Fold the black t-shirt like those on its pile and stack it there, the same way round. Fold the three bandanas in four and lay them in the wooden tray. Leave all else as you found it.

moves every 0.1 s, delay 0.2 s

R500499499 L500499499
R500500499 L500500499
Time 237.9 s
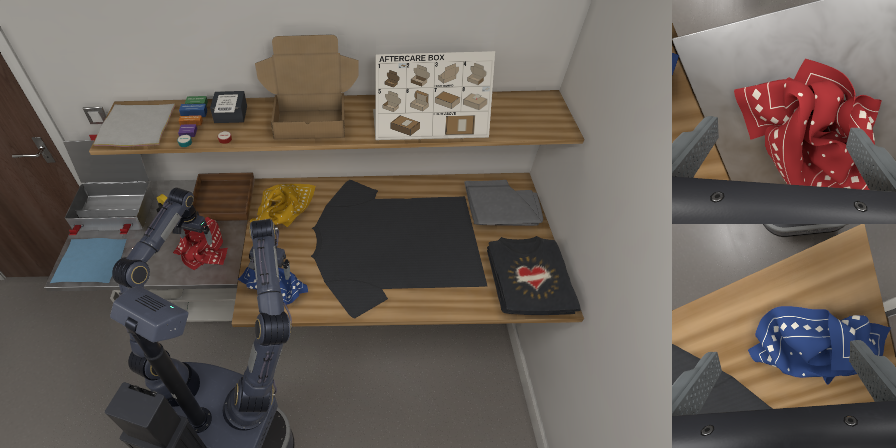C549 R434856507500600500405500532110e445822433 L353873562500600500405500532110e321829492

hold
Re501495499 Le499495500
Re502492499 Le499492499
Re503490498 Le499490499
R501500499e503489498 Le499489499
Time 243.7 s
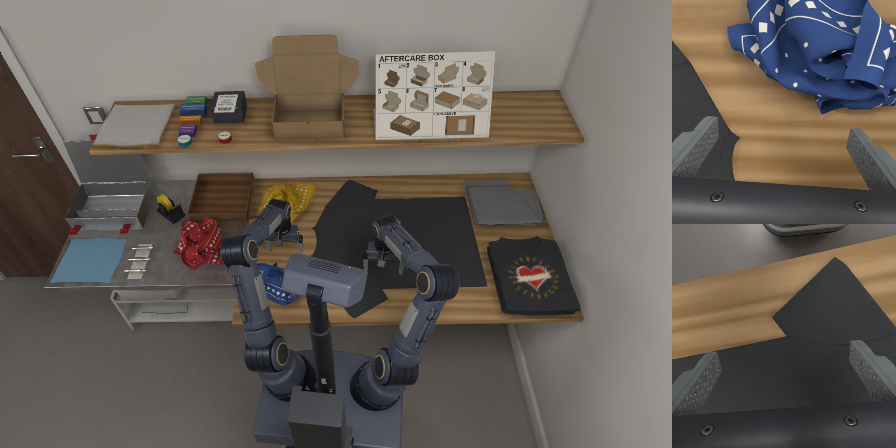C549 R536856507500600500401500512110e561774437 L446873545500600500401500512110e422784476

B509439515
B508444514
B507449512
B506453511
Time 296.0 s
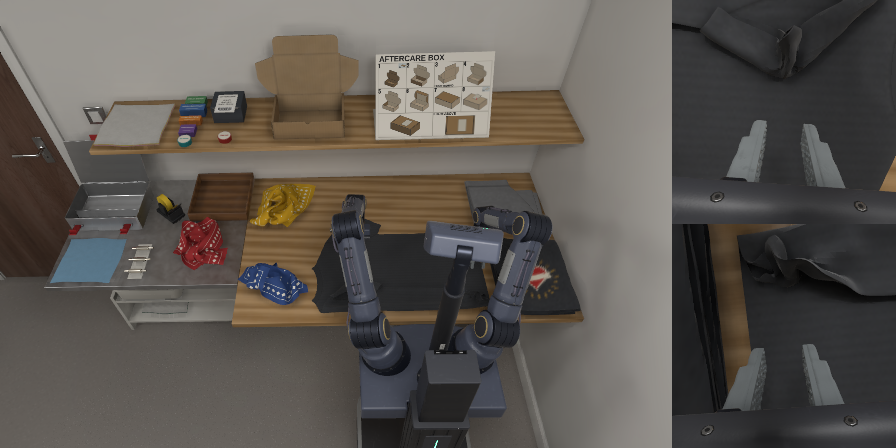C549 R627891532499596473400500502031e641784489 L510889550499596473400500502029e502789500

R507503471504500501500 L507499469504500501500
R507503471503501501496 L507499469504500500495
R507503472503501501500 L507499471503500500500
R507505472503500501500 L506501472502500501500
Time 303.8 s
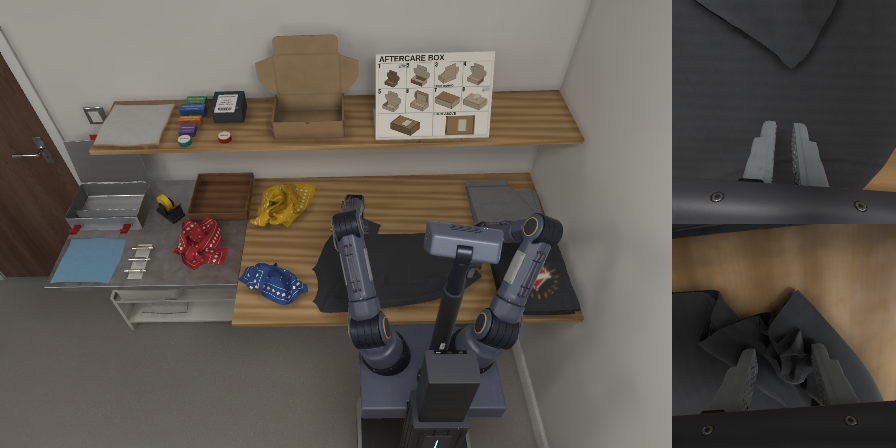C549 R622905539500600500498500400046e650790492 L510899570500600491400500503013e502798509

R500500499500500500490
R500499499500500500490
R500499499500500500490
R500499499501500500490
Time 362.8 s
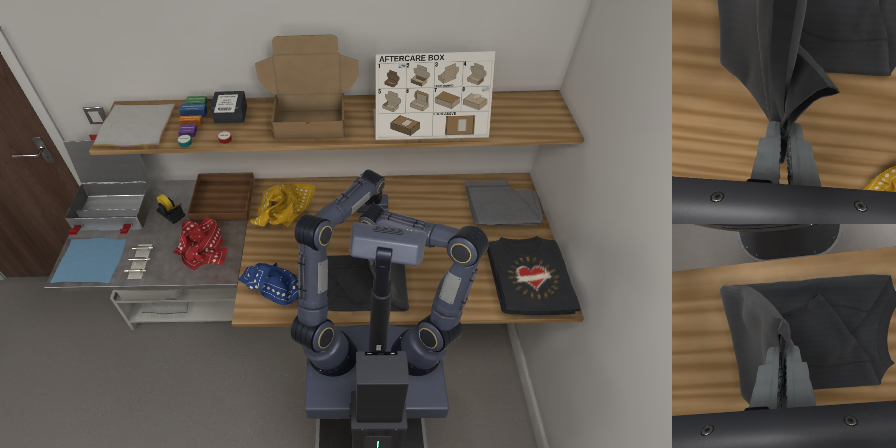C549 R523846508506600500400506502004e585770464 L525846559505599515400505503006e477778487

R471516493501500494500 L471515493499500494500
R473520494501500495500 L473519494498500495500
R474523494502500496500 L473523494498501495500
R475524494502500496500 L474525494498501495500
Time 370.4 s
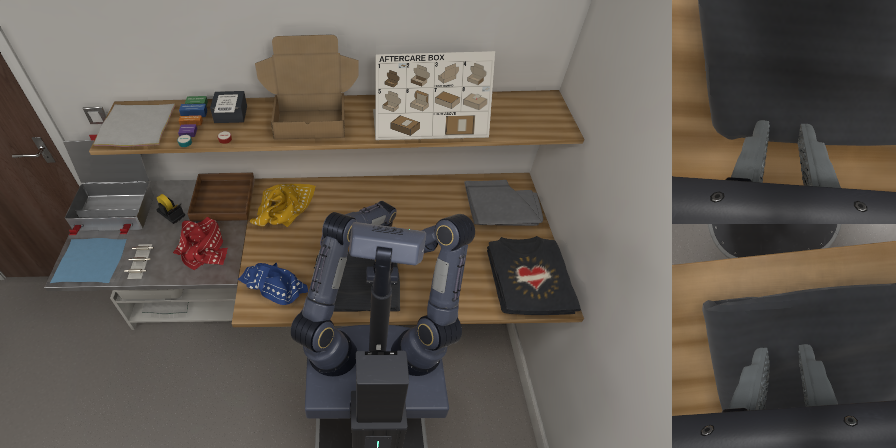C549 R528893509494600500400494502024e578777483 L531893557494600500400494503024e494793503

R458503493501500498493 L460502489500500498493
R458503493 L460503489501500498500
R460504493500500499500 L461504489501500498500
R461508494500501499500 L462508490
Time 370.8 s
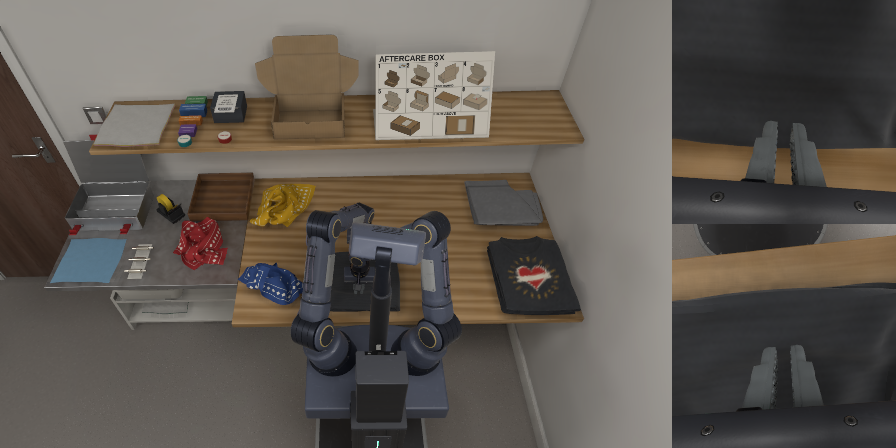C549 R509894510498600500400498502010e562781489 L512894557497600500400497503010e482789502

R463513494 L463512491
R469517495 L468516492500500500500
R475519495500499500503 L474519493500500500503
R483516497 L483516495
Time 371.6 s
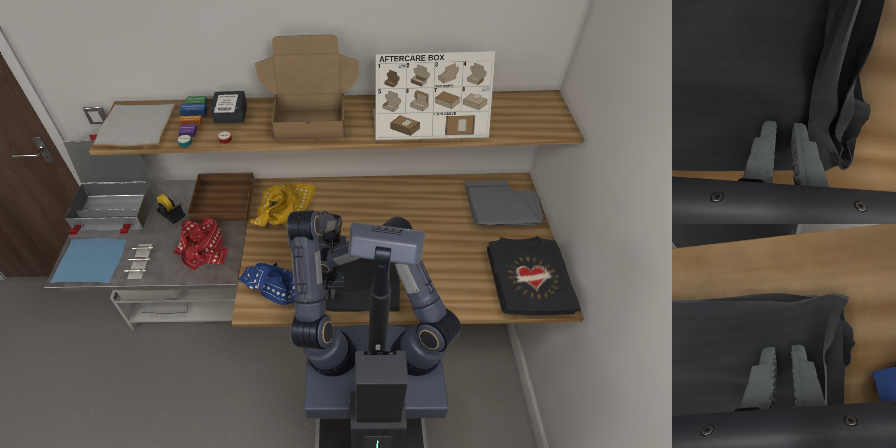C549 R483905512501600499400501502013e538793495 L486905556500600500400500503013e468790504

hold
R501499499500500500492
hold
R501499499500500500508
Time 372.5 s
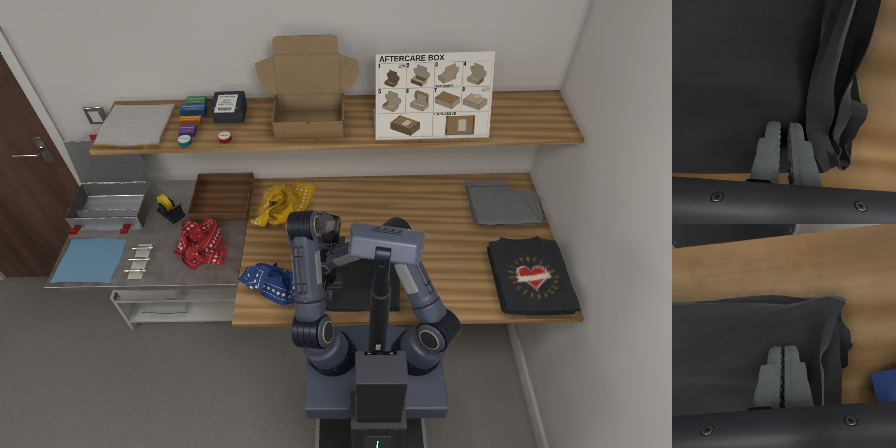C549 R483905512500600500400500502006e538793495 L486905556500600500400500503006e468790504

hold
hold
hold
R501500499 L501500500
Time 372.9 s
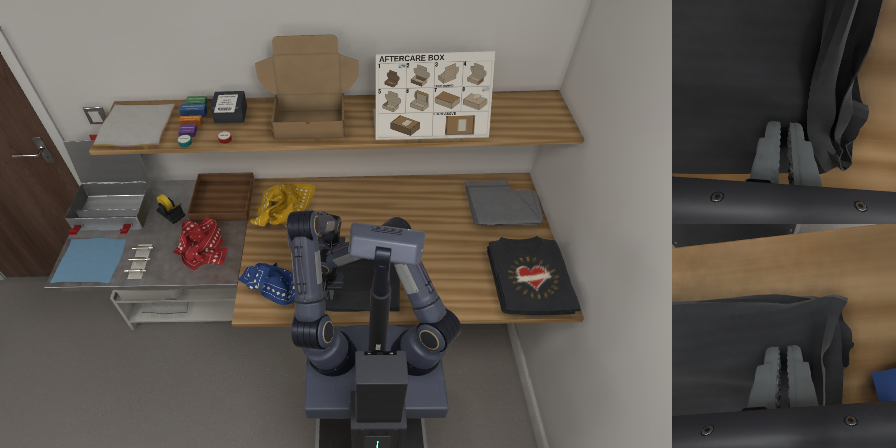C549 R483905512500600500400500502006e538793495 L486905556500600500400500503006e468790504

R501504499 L501503500
R501507499 L501507499
R501506500 L501506499
L501503499
R501500499
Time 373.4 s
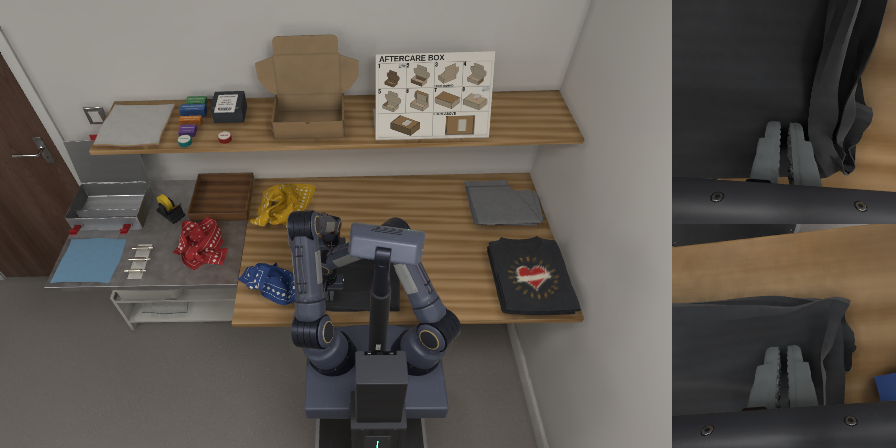C549 R483907512500600500400500502006e537794495 L486907556500600500400500503006e468791505

R500500499
L501500499
R501501499
hold
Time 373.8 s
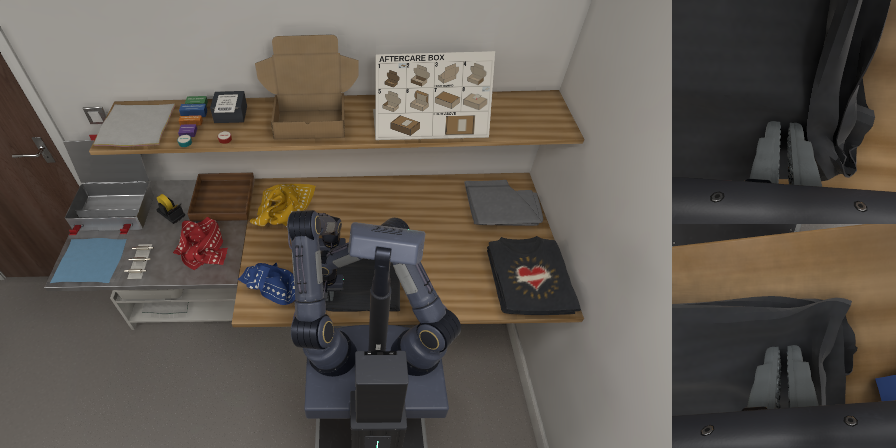C549 R483908512500600500400500502006e537794495 L486908556500600500400500503006e468792506

L500500499
hold
L501500499
L501500500
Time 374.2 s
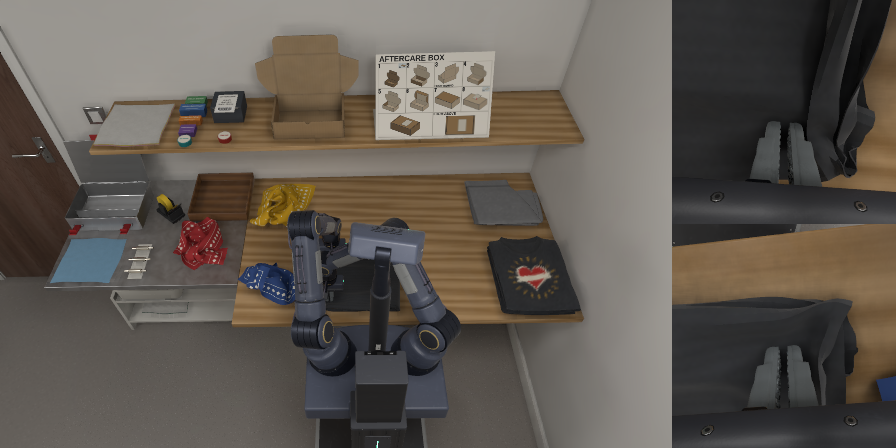C549 R483908512500600500400500502006e537794495 L486908556500600500400500503006e468792506

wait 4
R501500500 L501500499
R501501500 L501501499
R501502499
hold
hold
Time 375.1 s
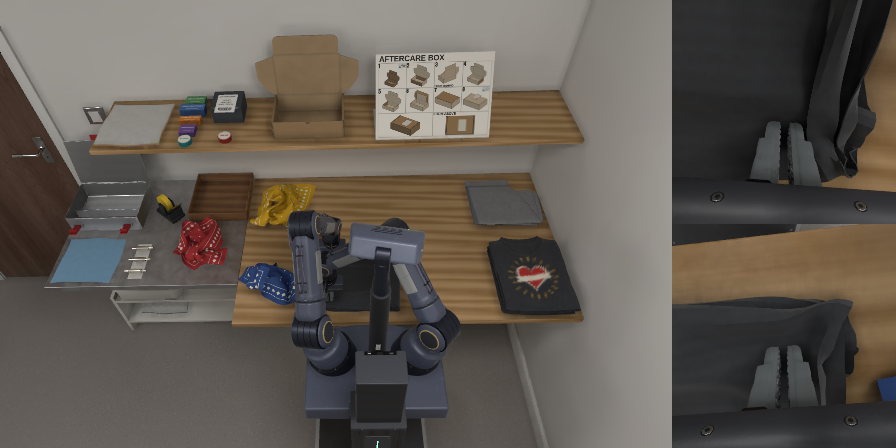C549 R483908512500600500400500502006e536795495 L486909556500600500400500503006e468792506

R501500500
hold
hold
hold
R500500499500500500507 L501500499500500500507
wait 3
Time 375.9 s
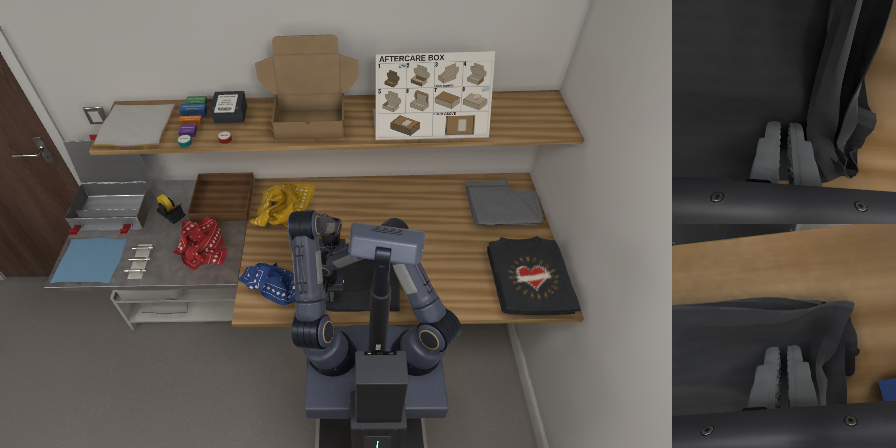C549 R483909512500600500400500502006e536795496 L486909556500600500400500503006e468792506

hold
hold
R500499499500500500507 L500499499500500500508
R499499499 L498499499
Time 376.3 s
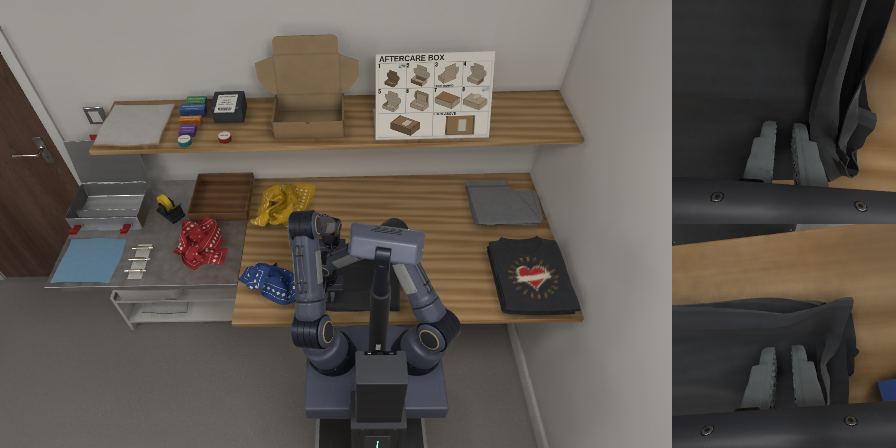C549 R483909512500600500400500502013e536795496 L486909556500600500400500503013e468792506

R498500499500500501507 L496500499500500500507
R497500499 L496500499
R497500498500500500506 L496499499500499500508
R496500498 L496499498
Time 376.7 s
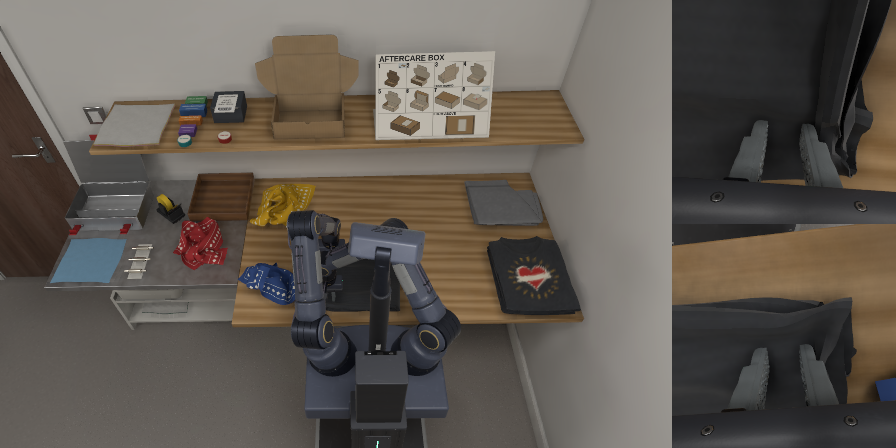C549 R482909512500600500400500502027e536795496 L485909556500600500400500503028e468792506

R496500498500500500507 L496500498500500501507
R497500498 L496500498
R497500499500500500507 L497500499500500500508
R497500499 L496500499
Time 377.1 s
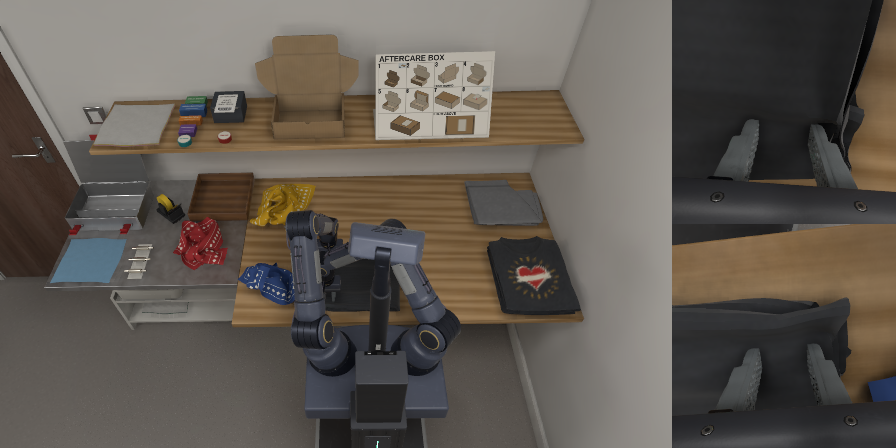C549 R481909512500600500400500502039e535796496 L483909556500600500400500502043e467792506

R497500498500500500507 L496499498501500500508
R497499498 L496499498
R497499498500500500507 L496500498500500500507
R496500499 L496500499
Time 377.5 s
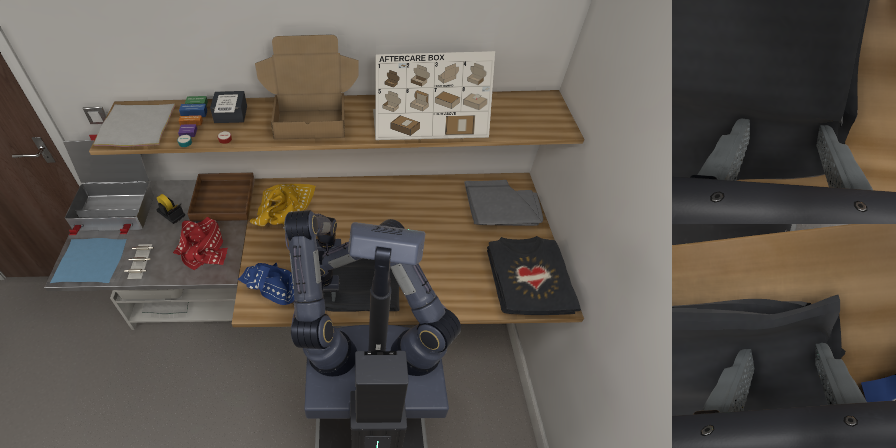C549 R479909512500600499400500503053e534797496 L482909556500600500400500502059e466792506

R496500499 L497500499
R497500498 L497499499
R498500498 L497499498
hold
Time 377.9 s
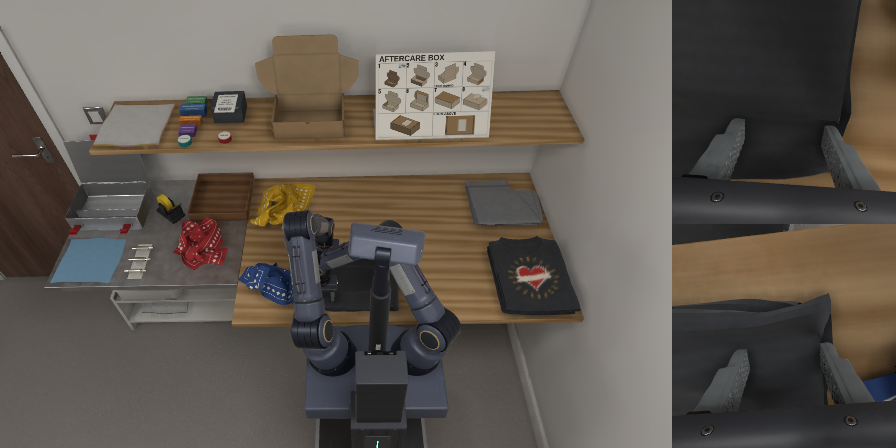C549 R477909512500600499400500503060e533797495 L480909556500600500400500502065e464792506

hold
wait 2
R501496500 L501496500
R501492500 L501492500
R501487499 L501487500
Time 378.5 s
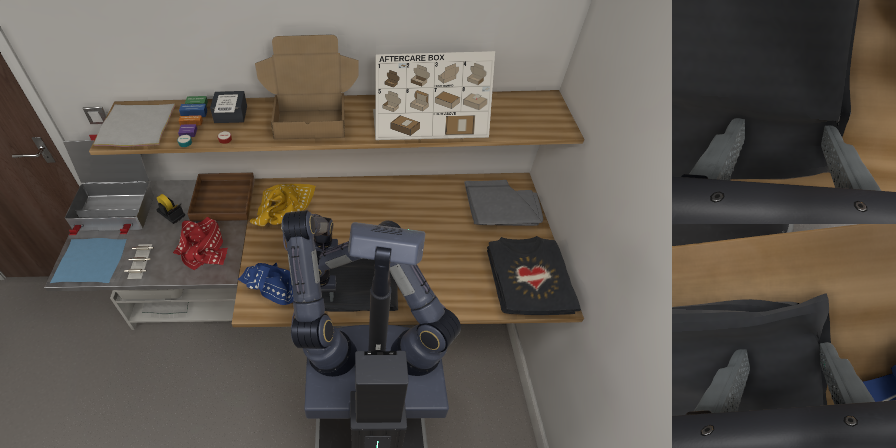C549 R476909512500600499400500503060e532798495 L479909556500600500400500502065e464792505

R500483499 L501483499
R501478500 L502479500
R502477500 L503477500
R506479501 L506479501
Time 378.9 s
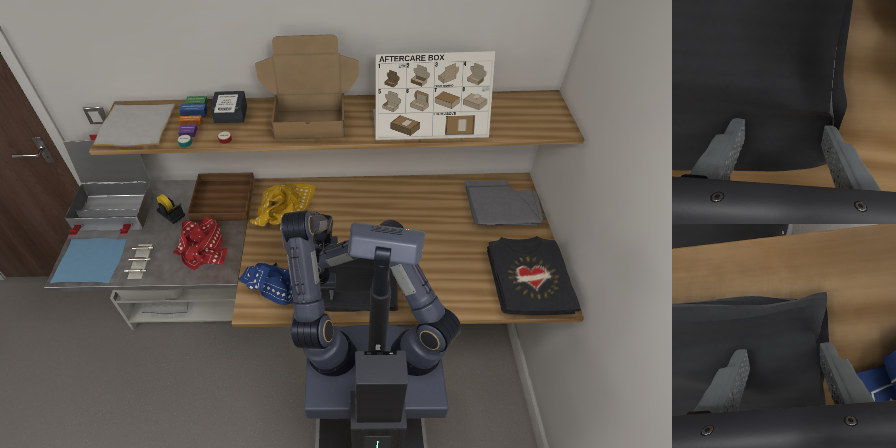C549 R476904512500600499400500503060e534795494 L479904556500600500400500502066e463790503

R510484501 L509484501
R510488501 L510488501
R508493500 L508492500
R505497500 L504496500
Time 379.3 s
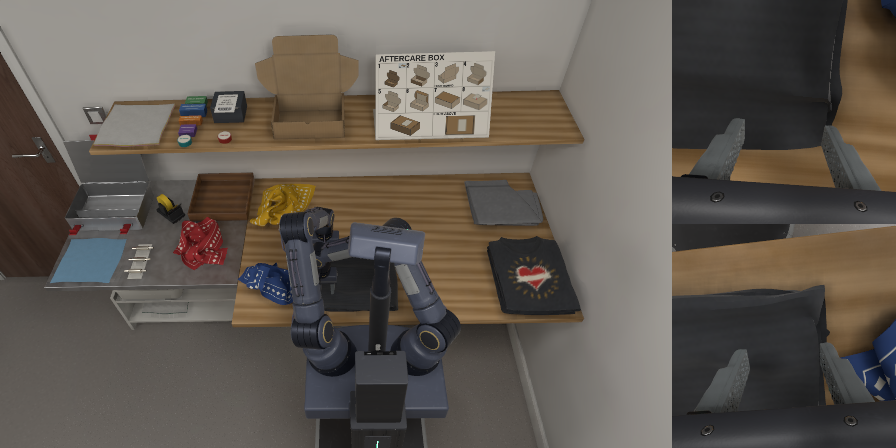C549 R478895512500600500400500503060e538791492 L481896556500600500400500502066e463786499

R502498500
hold
L501499499
hold
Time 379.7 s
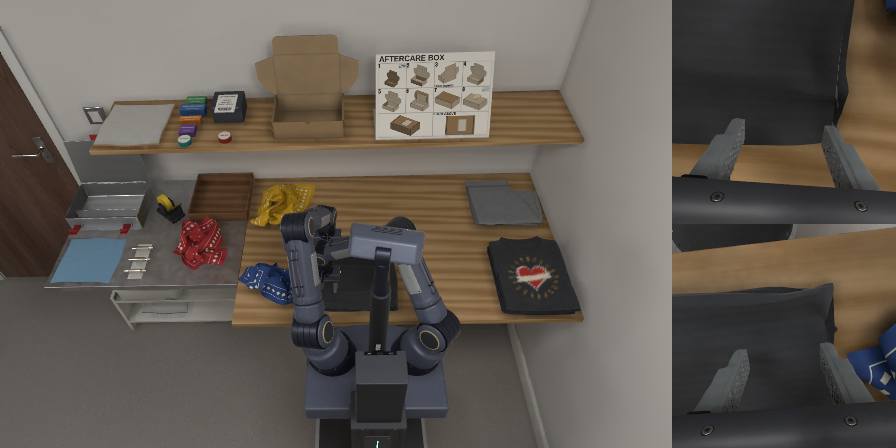C549 R481894512500600499400500503060e541789492 L483894556500600500400500502066e464785498

R502499499500502500500 L503499500500503500500
R504499499500505500500 L504499500500506500500
R507499500501509501500 L506498501500509501500
R509498500501513501500 L507497502500512501497
R512497500500516500500 L510497503500515500500
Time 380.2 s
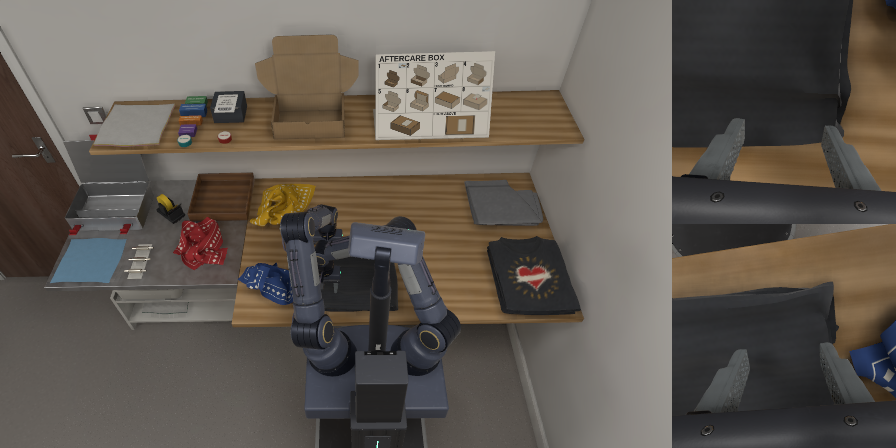C549 R481893512500600499400500508060e541789491 L484894556500600500400500508066e464786498

R513497500500518500497 L512497503500518500500
R514498500500519500500 L512498503500519500500
R515498500500519500500 L513498503501520500497
R514498501500519500500 L513498503501519500500
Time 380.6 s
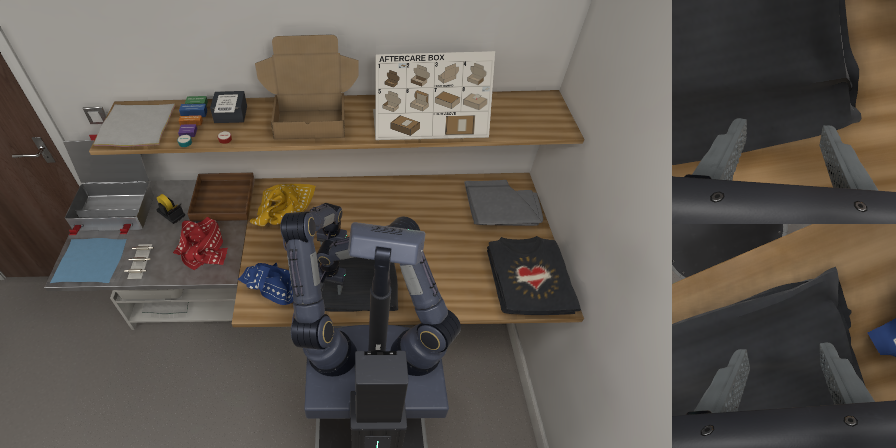C549 R486893511500600500405500531059e543786488 L488893557500600500405500531063e464786499

R514498501500519500500 L513497503500519500500
R515498500500519500500 L513498504500519500500
R515498500501519500500 L513498503500519500497
R514498500500519499500e507495496 L514498502500519500500
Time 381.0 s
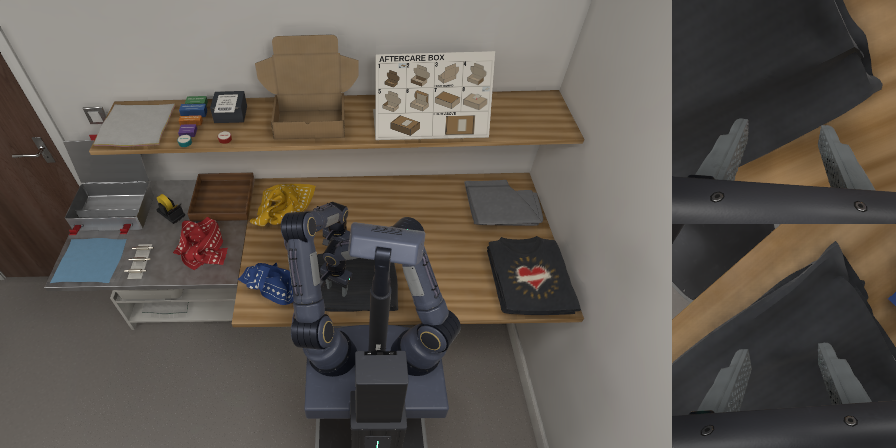C549 R492892511500600500418500557057e545783485 L493892557500600500418500557060e465787500

R514499501500519499500e507496498 L514498503500519500500
R515499502500519500500 L514499503500519500500
R516499501500519500497 L514499503500519500500
R515499500501519500500 L514499502501519500500
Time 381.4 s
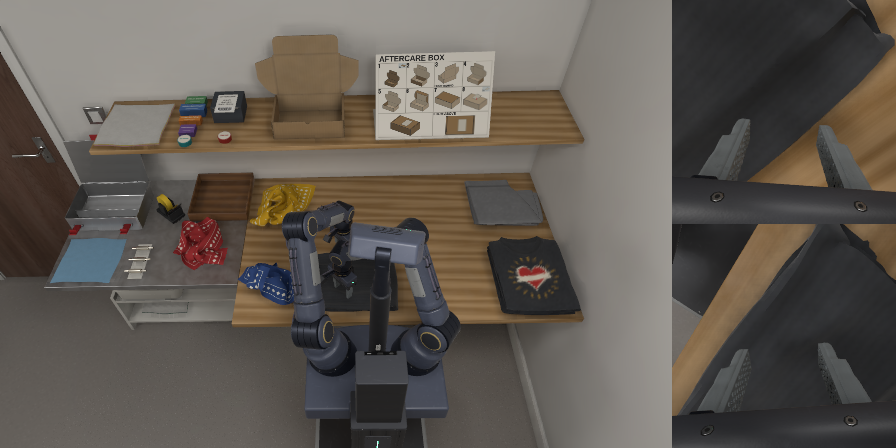C549 R498892510500600500437500578057e547780482 L499892558500600500437500578057e465789502

R515499501501519499496 L515499503501519499496
R516499501500519499500 L515500503500519499500
R516500502500519499500 L516500503500519499495
R516500501500519499500 L516500503501519499500
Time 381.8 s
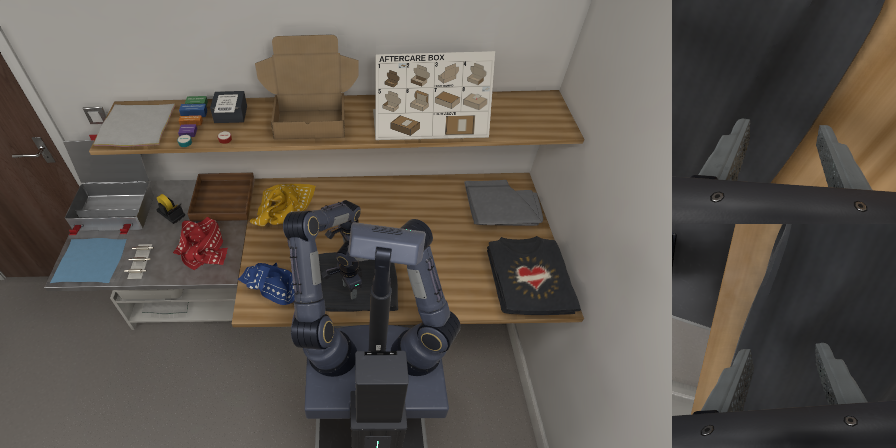C549 R504891509501600500461500592053e549778478 L505891558501600500462500592057e466790504

R517500501501519498500 L516499502501519499500
R518500502501519498500 L517500502500519498500
R517500502500518499496 L517500502500519498500
R517501502500519499500 L517500503501519499497
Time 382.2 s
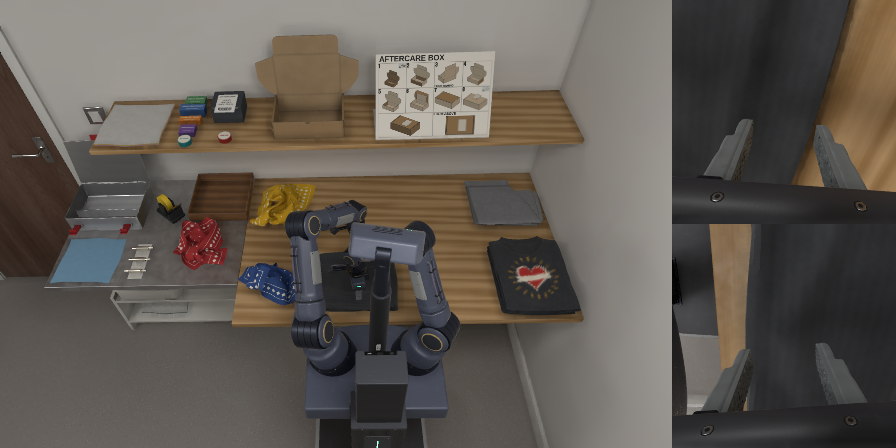C549 R511892509503600500489500599053e550776475 L512892558502600500489500599052e467792506

R517501502500519498495 L517500503501519499500
R517500502501519498500 L517500502500519499500
R516500502501519499500 L517501501500519499500
R515501502500519499500 L517501502501519498500
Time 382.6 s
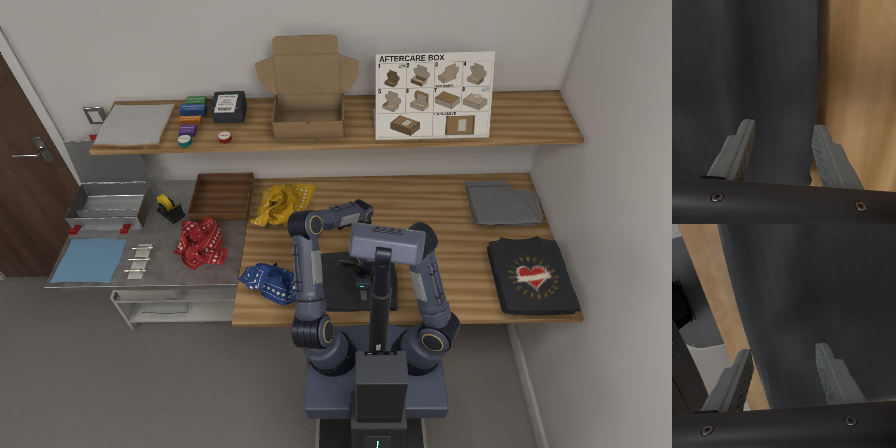C549 R518892509505600498517501599049e552775473 L519892558504600499518501598049e469795509

R516501502500519498500 L516500502501519498497
R515501502500519498500 L514501501500519499500
R514501502500519499500e496499494 L515500501499519500500
R514501502499519500497e492500491 L514501501499519500500
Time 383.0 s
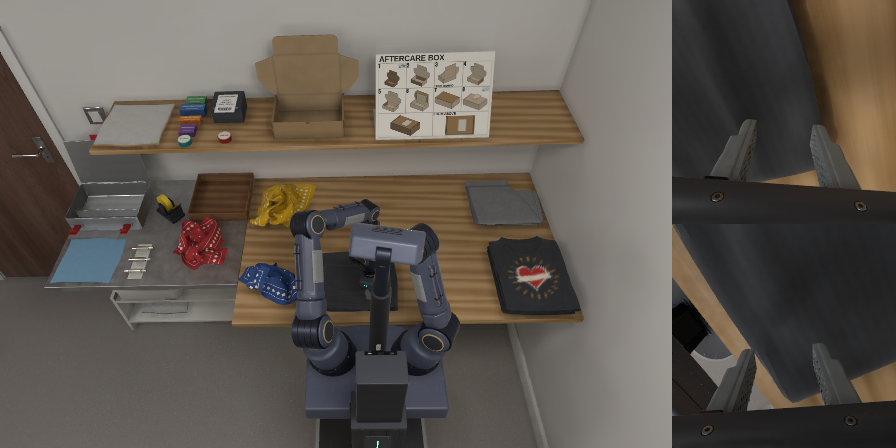C549 R525893508506600497545500590048e552774471 L526892558506600497545500589046e470798512

R514502502498519500500e490501490 L514502501498519500500
R513502502498519500500e489502492 L513503500498519500500
R513503502498519501500e488503493 L514503501498519501500
R513503502498519501500e489503495 L513503501498519501500
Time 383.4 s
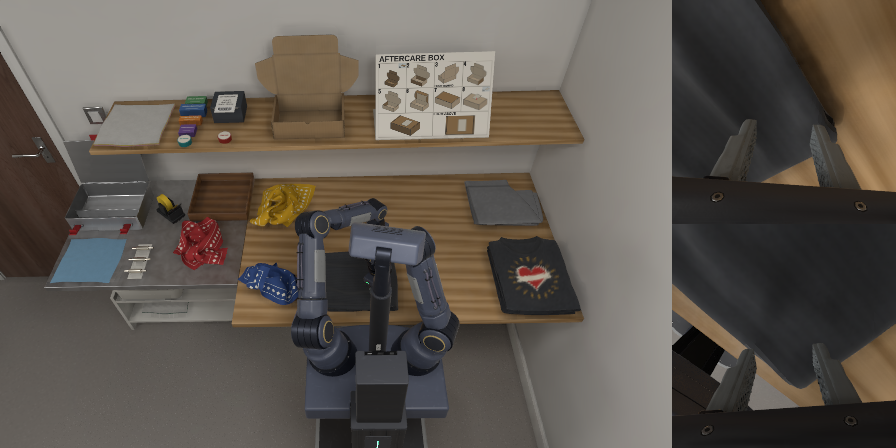C549 R531894508504600493568502574048e549774468 L532894557504600493568502573046e474802515

R513504502498519501500e489504498 L513504500498519500497
R512504502498519500500e487505498 L512504500498519500497
R512505502498519500500e489506501 L512504501498519501500
R512505502498519501500e491506504 L512505500498519501500
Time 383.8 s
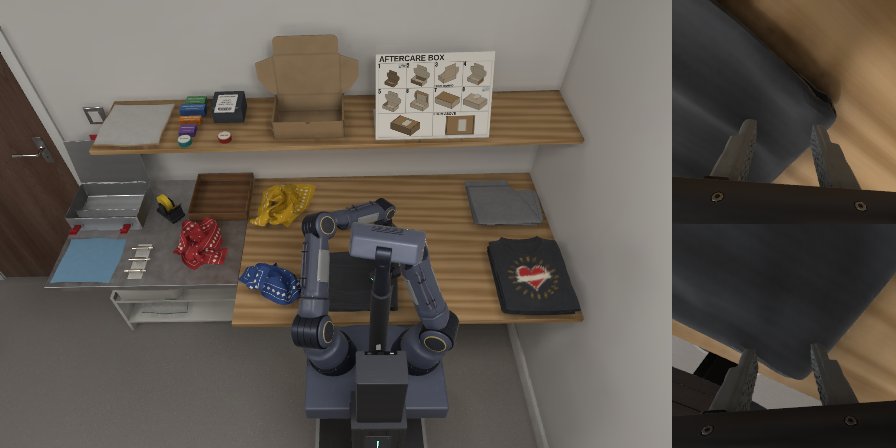C549 R536895508500599489586506551045e544775467 L537895556500599489586505551046e479807518

R512505502498519501497e490506504 L512505500498518501500
R511505502498518500500e491506506 L512505500498519501500
R510506502497518500500e490507507 L511505500498518500500
R509505502498517501500e488508506 L510506500498517500500
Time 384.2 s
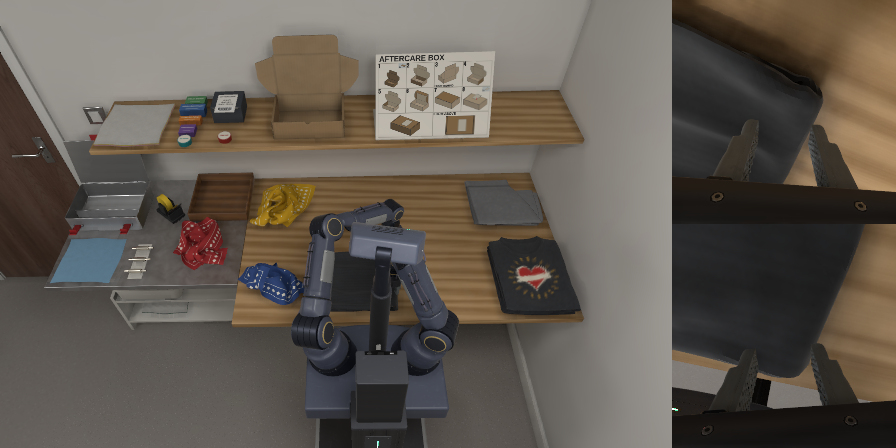C549 R541898509495599487596508525044e540777468 L543897556495599487596508525043e485813520

R508504502499514501500 L508505499499514501500
R506503500499510500500 L506502499499510501500
R504502500499507500500 L504501499499507500500
hold
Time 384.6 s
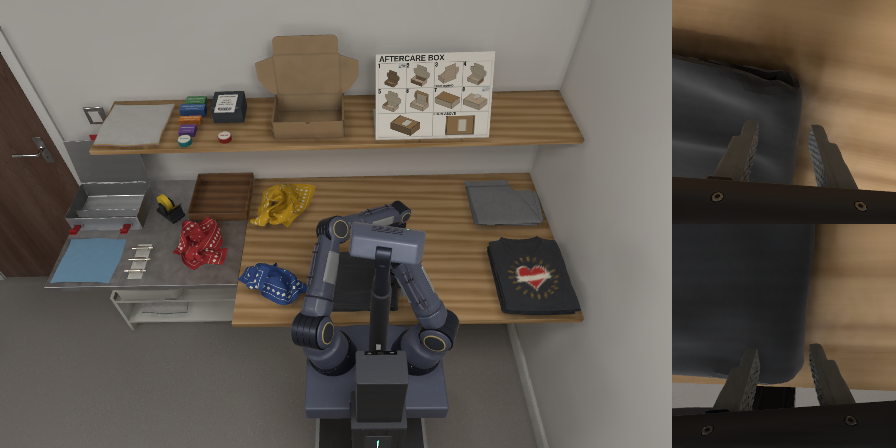C549 R545900509490599486599510502042e537779471 L546900555490599486599510501043e490817521

L500500499
hold
hold
R500500499
hold
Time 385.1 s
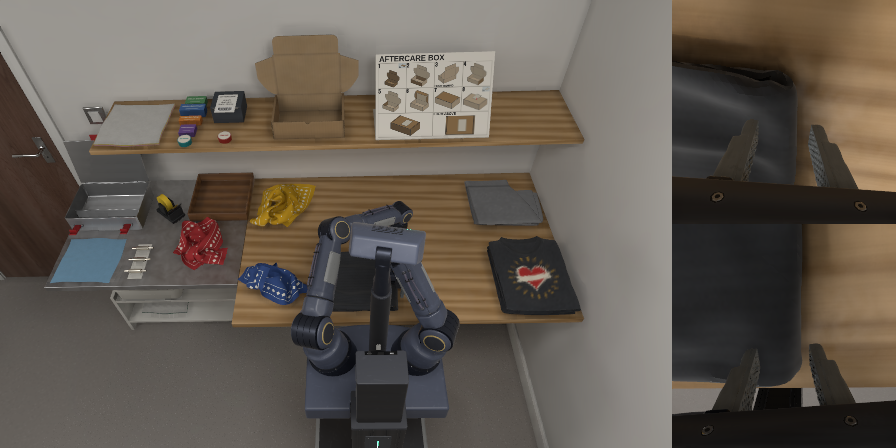C549 R546900509490598486599510498042e537780472 L547900555490598486599510497043e491818521

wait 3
R500501499 L499502499
R500504499 L499505499
R500508499 L498508499
R499511499 L498510499
R499512500 L497512499501500501500
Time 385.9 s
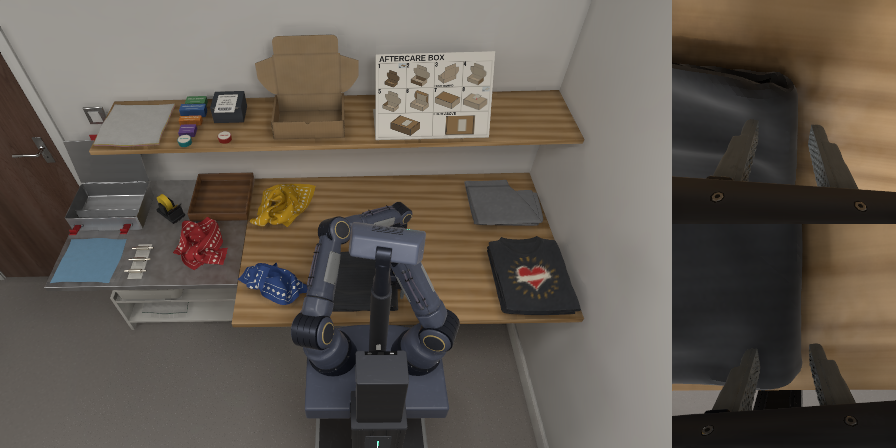C549 R546902509490598486599510498042e537780473 L547902555490598486599510497043e491819522

R499511500 L498512499
R500509500501501500500 L498509499
R499506499 L498506500
hold
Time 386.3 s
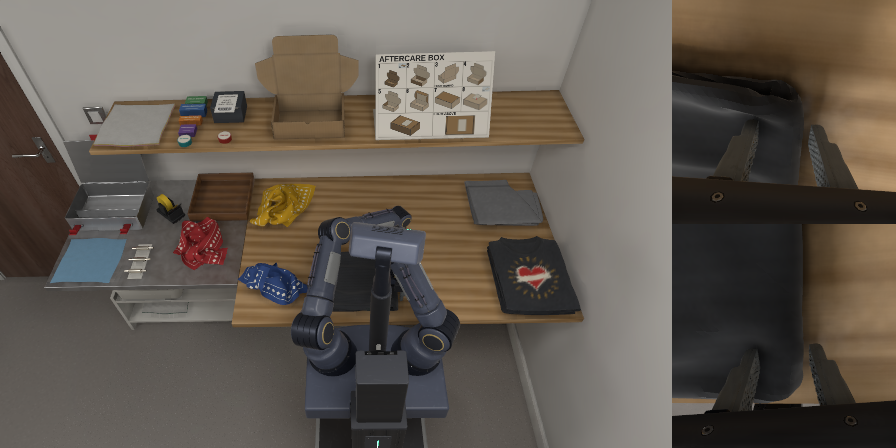C549 R545907509490598486599510498042e536783477 L546907555489599487599511497043e491820522

hold
hold
hold
R500500499
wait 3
R499501499 L500501499
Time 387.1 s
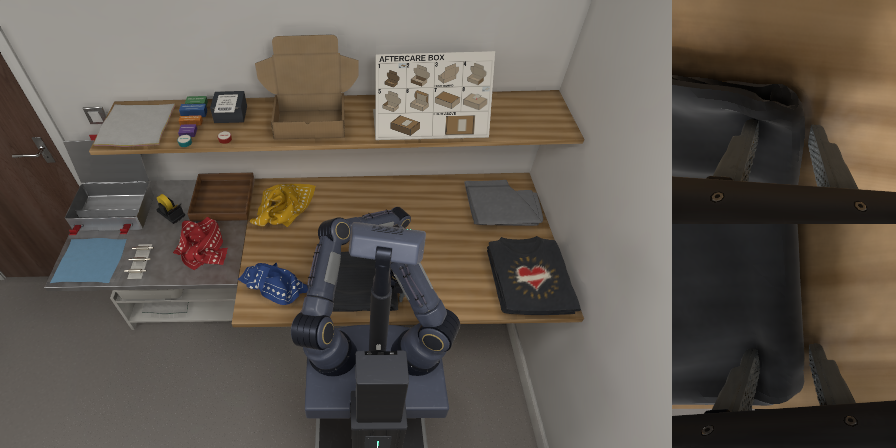C549 R545908509490599486599510497042e536783479 L545908556489599487599511497043e491821523

R499503499 L500504499
R500503499 L500505498
R500503499 L500504498
R500502499
L499502499
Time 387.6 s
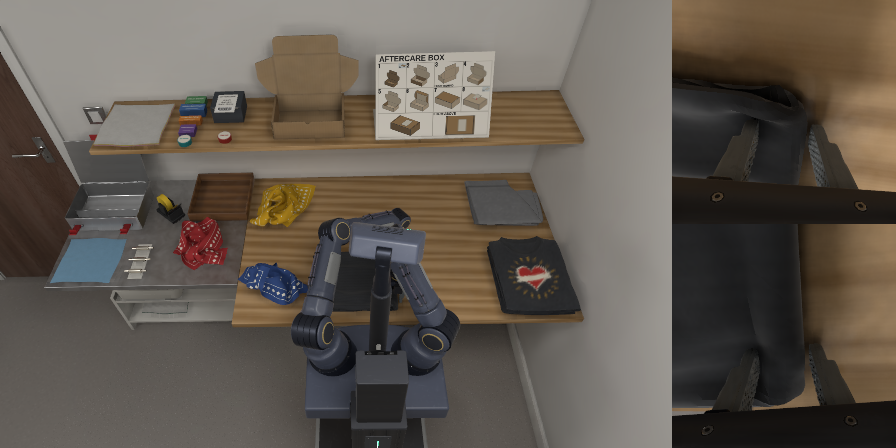C549 R545909509489599486599510497042e536784480 L545909555489599487599511497043e491822523

hold
R500501499
L500501498
R500501499 L500502498
R500501499
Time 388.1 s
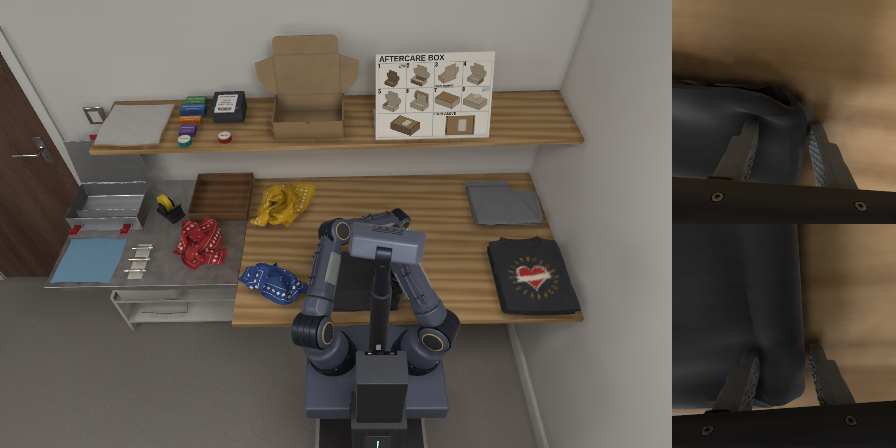C549 R545910509489599487599510497042e536784480 L545910555489599487599511497042e491822523

hold
hold
R500501499
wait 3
R499501499500500500493 L499502499500500500492
L498502498
R498501498500499500486 L498502498499500499486
R497501498 L497501498
R497501498500500499485 L497502498500500500481
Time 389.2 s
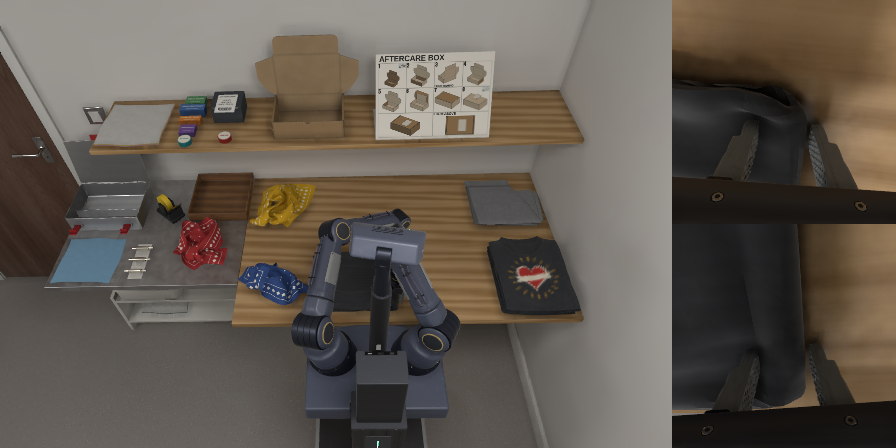C549 R545910509489598487599511497042e536784480 L545910555489599487599511497042e491822523

R498502499 L499502498
R498502499500500500490 L498502498500500499490
R498501499500500500490 L498502498500500499490
R498502499500500499493 L497502499500500500493
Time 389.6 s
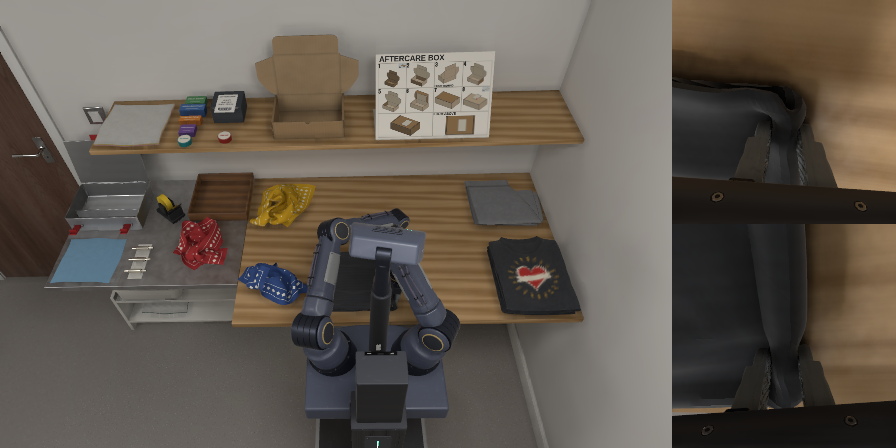C549 R543909509489598486599511497016e535784480 L544910555489599487599511497015e491821523

R498502498 L497502499
R498501498500500500495 L496503498
R497501498500500500495 L496502498
hold
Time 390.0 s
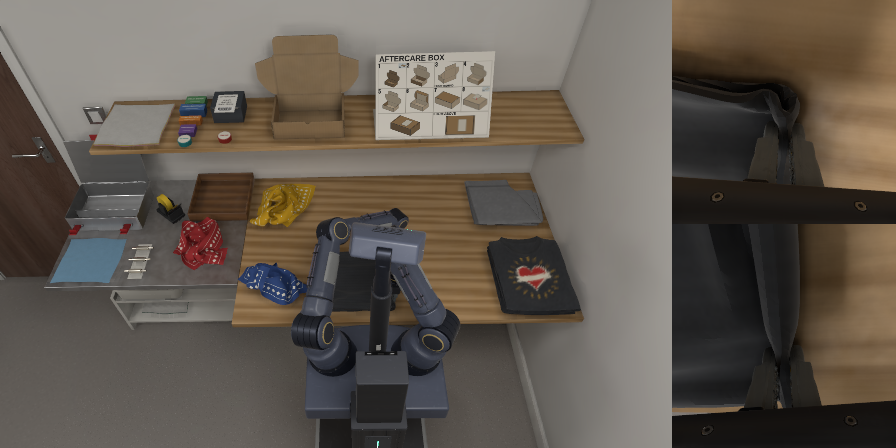C549 R543909509489599487599510497008e534785479 L543909555489599487599511497009e490821523

L497502499
hold
hold
hold
hold
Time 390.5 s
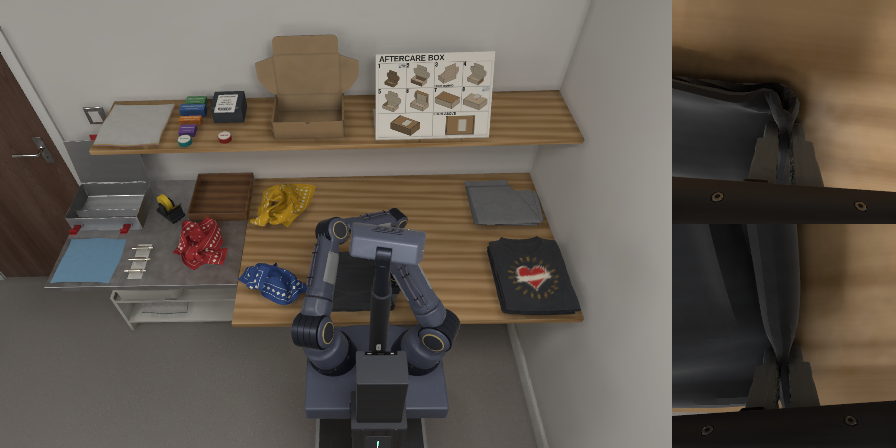C549 R542909509489599487599510497008e534785479 L543909556489599487599510497008e489821523

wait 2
R498497498 L498498499
R496491498499500501500 L496492498
R494483497 L495484498499500501500
R494476497500500501500 L494476498499500502500
R492469497500499502500e503491473 L493468498
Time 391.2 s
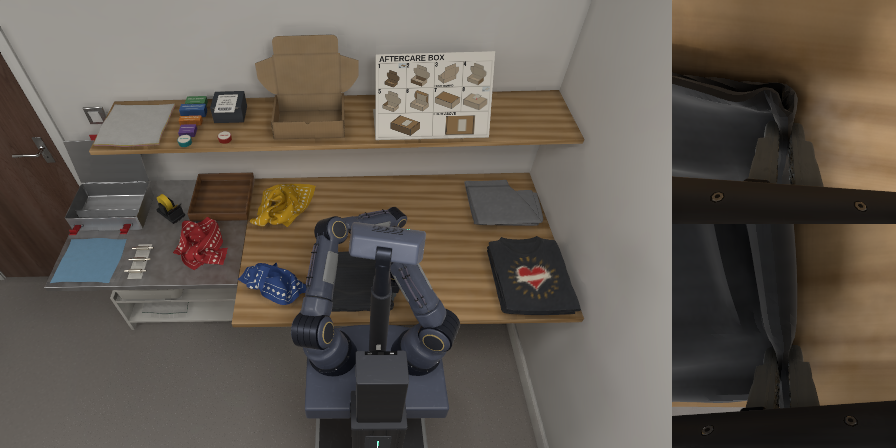C549 R541907509488598486599511497007e534784477 L541907555489598487599511497008e488820523

R490465498e496496467 L491463498500500502500
R488462499e490501464 L489461499
R488463499e486505464 L489462499500500499500
R487462499500500499500e484508466 L489462499
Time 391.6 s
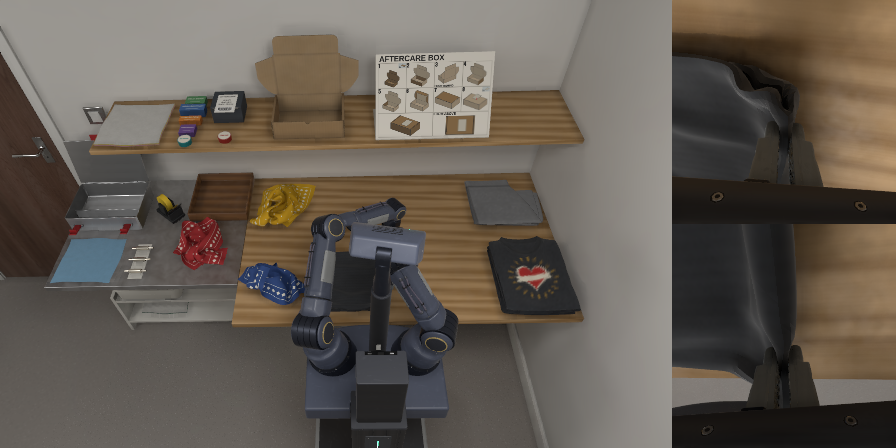C549 R537893510487598487599513498007e533780466 L538894556486598487599513497008e486813520

R488463499500500498500e484511470 L489463499500500499500
R489463499e483513474 L489463499500500499500
R489463499500500498500e483515479 L488463500500500498500
R490463500500499497500e482516483 L489463501500499497500
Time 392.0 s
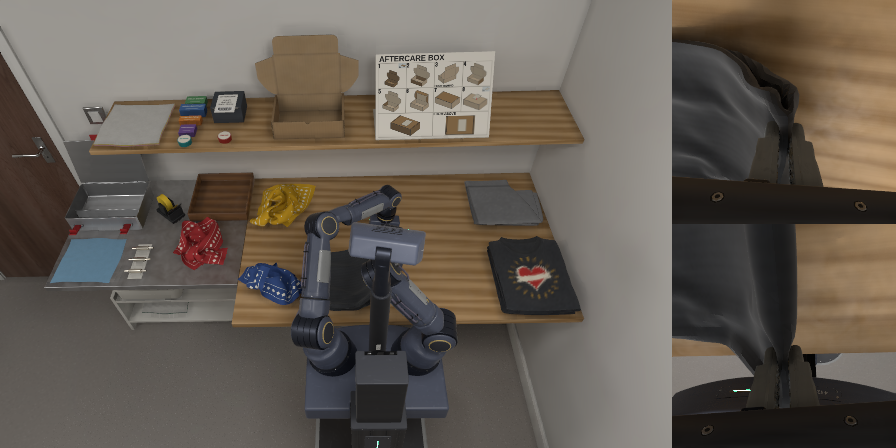C549 R532877511488598487599511498007e525783452 L533878557488598486599512497008e481806517

R491461502500498496500e481518488 L490461501501498497500
R491461503500498496500e484515493 L490461502501498496500
R492462503500498496500e493507498 L491462503501498496500
R494464504501498496500 L491463503501497496500
